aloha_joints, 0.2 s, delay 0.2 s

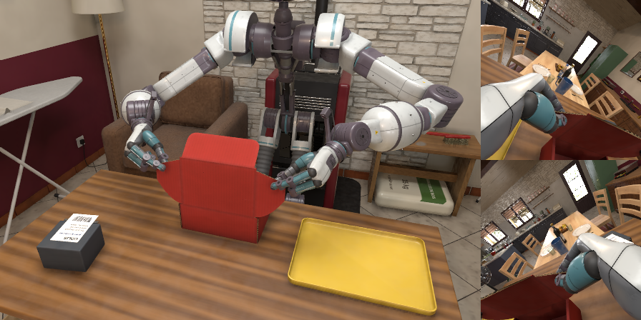R joints 63 47 -36 100 59 -36 76, 852 -176 202, 28 86 -43, 95 -31 0, 0, tips 22 50 152, 25 67 154, 9 54 84. L joints 83 56 -66 101 51 -24 99, 849 156 201, 28 -86 -44, -95 -31 1, 0, tips 21 -50 153, 25 -67 154, 9 -55 84. Torso joints 484. Base. Camera 1627 307 699, -84 -27 -48, -30 95 -1
[1.443, 0.970, -1.154, 1.769, 0.887, -0.427, 1.721, 0.00, 0.021, -0.050, 0.153, 0.025, -0.067, 0.154, 0.009, -0.055, 0.084, 1.102, 0.825, -0.636, 1.749, 1.029, -0.635, 1.318, 0.00, 0.022, 0.050, 0.152, 0.025, 0.067, 0.154, 0.009, 0.054, 0.084, 0.484, 0.000, 0.000, 0.000]

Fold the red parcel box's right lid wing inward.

[1.223, 0.900, -0.922, 1.968, 0.345, -0.802, 2.173, 0.00, 0.023, -0.066, 0.147, 0.028, -0.051, 0.148, 0.009, -0.055, 0.080, 0.949, 0.725, -0.508, 1.958, 0.442, -0.873, 1.791, 0.00, 0.024, 0.067, 0.146, 0.028, 0.050, 0.148, 0.009, 0.054, 0.080, 0.484, 0.000, 0.000, 0.000]
